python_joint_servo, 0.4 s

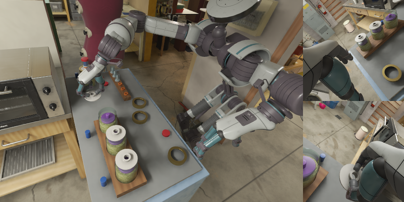R joints 127 20 -94 88 -114 65 -124, 845 111 154, 1 0 -100, 95 32 1, 13, tips 25 34 133, 26 80 135, 9 55 82. L joints 119 114 -69 128 93 -70 16, 449 558 253, -1 0 -100, -100 0 1, 119, tips 22 14 152, 30 -130 154, 6 -130 154. Torso joints 394. Camera 783 772 673, -27 -71 -64, -96 27 11
right.servo_j([2.211, 0.347, -1.638, 1.531, -1.994, 1.140, -2.162])
right.gripper.move(0.013)
right.move_thumb(0.025, 0.034, 0.133)
right.move_index(0.026, 0.080, 0.135)
right.move_middle(0.009, 0.055, 0.082)
left.servo_j([2.073, 1.987, -1.196, 2.234, 1.624, -1.221, 0.287])
left.gripper.move(0.119)
left.move_thumb(0.022, 0.014, 0.152)
left.move_index(0.030, -0.130, 0.154)
left.move_middle(0.006, -0.130, 0.154)
torso.move(0.394)

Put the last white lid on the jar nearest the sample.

right.servo_j([2.242, 0.217, -1.624, 1.535, -2.004, 1.229, -2.032])
right.gripper.move(0.009)
right.move_thumb(0.025, 0.037, 0.132)
right.move_index(0.027, 0.076, 0.134)
